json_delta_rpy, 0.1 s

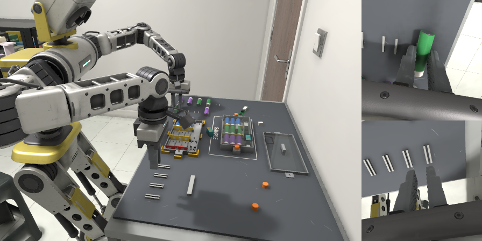R 360 -309 120, 0 0 -100, -17 -98 -1, 15. L 406 235 28, 0 0 -100, -98 18 0, 17. Base. Camera 421 -857 516, 0 89 -45, 100 0 1

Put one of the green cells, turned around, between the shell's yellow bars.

{"left": {"position": {"x": 0.0, "y": -1.0, "z": 9.2}, "rotation": {"roll": 0.0, "pitch": 0.0, "yaw": 1.0}, "grip": 0.11}}
